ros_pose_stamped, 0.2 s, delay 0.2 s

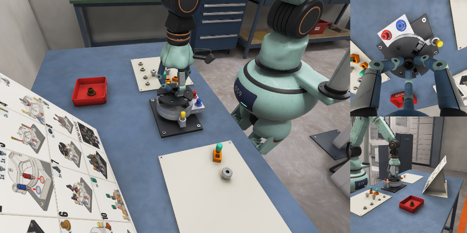R 402 68 110, 0 0 -100, 86 50 0, 25, tips 0 -20 146, 19 10 146, -18 10 146. Base. Camera 565 538 453, -25 -69 -68, -95 30 4
pose: {position: {x: 0.4018, y: 0.0680, z: 0.1099}, orientation: {x: -0.498, y: -0.867, z: 0.001, w: 0.002}}
gripper: {position: 0.0253}
thumb: {thumb_x: 0.0000, thumb_y: -0.0203, thumb_z: 0.1457}
index: {index_x: 0.0186, index_y: 0.0104, index_z: 0.1456}
middle: {middle_x: -0.0177, middle_y: 0.0103, middle_z: 0.1458}
base: {forward: 0.0000, left: 0.0000, turn_left: 0.000}

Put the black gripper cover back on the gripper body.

pose: {position: {x: 0.4019, y: 0.0678, z: 0.1013}, orientation: {x: -0.470, y: -0.883, z: 0.000, w: -0.001}}
gripper: {position: 0.0104}
thumb: {thumb_x: 0.0000, thumb_y: -0.0062, thumb_z: 0.1390}
index: {index_x: 0.0012, index_y: 0.0003, index_z: 0.1362}
middle: {middle_x: 0.0007, middle_y: -0.0006, middle_z: 0.1354}
